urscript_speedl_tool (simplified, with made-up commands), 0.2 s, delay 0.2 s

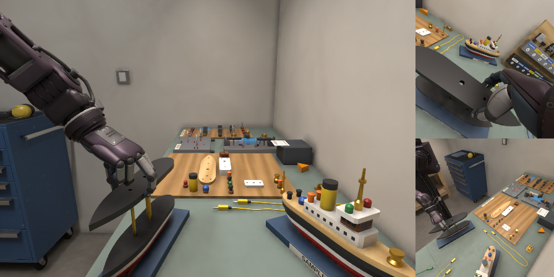R -139 193 398, 3 99 10, 97 -1 -24, 53, tips 12 8 105, 20 74 106, 5 74 105, -9 36 47, -18 35 43. Base. Camera 357, 0 26 97, 100 1 0

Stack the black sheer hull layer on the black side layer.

speedl(in_tool([-0.002, -0.004, 0.006, 0.00, 0.00, 0.00]), a=5)
rq_move(133)
set_thumb([0.000, 0.000, 0.000])
set_index([0.000, 0.000, 0.000])
set_middle([0.000, 0.000, 0.000])
set_ring([0.000, 0.000, 0.000])
set_little([0.000, 0.000, 0.000])
set_base([0.000, 0.000, 0.00])
